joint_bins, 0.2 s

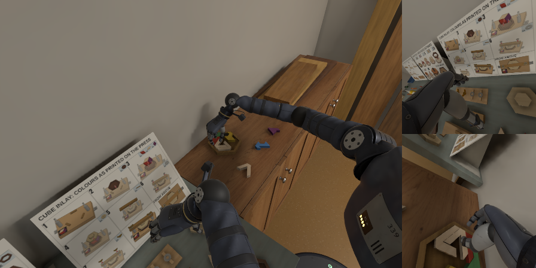R joints 29 64 -14 72 90 -72 -47, 535 -526 882, 0 0 -100, 83 56 0, 16, tips 15 25 124, 15 69 126, 7 44 74, -10 40 66, -21 39 59. L joints 105 18 -95 88 70 -78 73, 610 7 1055, 0 0 -100, -100 0 0, 96, tips 15 12 123, 21 -106 124, 4 -106 125, -13 -107 122, -28 -104 102. Torso joints 659. Camera 472 272 1651, 13 -74 -66, -99 -10 -8

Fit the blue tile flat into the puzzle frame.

128 128 128 128 128 128 128 68 127 121 130 127 137 130 128 128 128 128 128 128 128 128 128 128 128 128 128 128 128 128 255 128 128 128 128 128 128 128 128 128 128 128 128 128 128 128 128
